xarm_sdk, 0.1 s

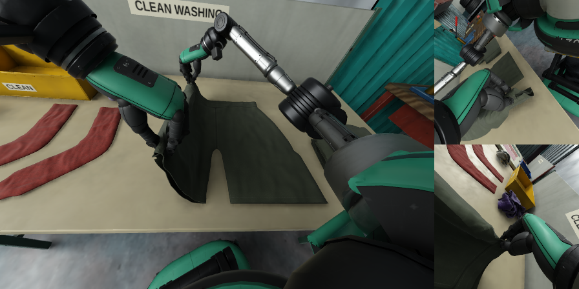R 710 -205 934, 21 0 -98, 45 89 10, 0, tips 14 36 125, 21 51 126, 2 50 126, -12 47 122, -28 49 110. L 333 -42 1023, 0 0 -100, 40 92 0, 0, tips 15 -35 125, 23 -51 126, 2 -50 127, -13 -47 122, -28 -49 109. Base. Head -26 40. Camera 161 -37 1224, 55 -33 -77, -43 -90 9
right.set_servo_cartesian([710.3, -204.7, 934.2, 174.2, 10.7, 152.0])
right.set_gripper_position(0)
right.move_thumb(14.1, 36.1, 125.0)
right.move_index(21.0, 50.5, 125.7)
right.move_middle(2.2, 50.3, 126.4)
right.move_ring(-12.5, 46.6, 122.1)
right.move_little(-28.0, 49.2, 109.6)
left.set_servo_cartesian([332.8, -41.9, 1022.8, 180.0, -0.2, 156.5])
left.set_gripper_position(4)
left.move_thumb(15.2, -35.0, 125.4)
left.move_index(23.0, -51.2, 125.7)
left.move_middle(1.8, -49.6, 126.7)
left.move_ring(-12.8, -47.5, 121.7)
left.move_little(-27.8, -49.3, 109.4)
base.move(0.0, 0.0, 0.0)
head.move(-25.9, 40.1)

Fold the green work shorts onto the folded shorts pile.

right.set_servo_cartesian([710.3, -204.7, 934.3, 174.2, 10.8, 152.0])
right.set_gripper_position(1)
right.move_thumb(20.4, 77.9, 102.6)
right.move_index(18.5, 26.4, 113.7)
right.move_middle(4.9, 37.6, 119.4)
right.move_ring(-12.5, 46.5, 122.1)
right.move_little(-27.9, 49.6, 109.5)
left.set_servo_cartesian([332.7, -41.8, 1023.1, 180.0, -0.2, 156.5])
left.set_gripper_position(0)
left.move_thumb(17.6, -60.5, 115.6)
left.move_index(20.4, -39.9, 120.8)
left.move_middle(4.2, -40.8, 122.2)
left.move_ring(-12.8, -47.4, 121.7)
left.move_little(-27.8, -49.2, 109.4)
base.move(-0.9, -1.9, 0.0)
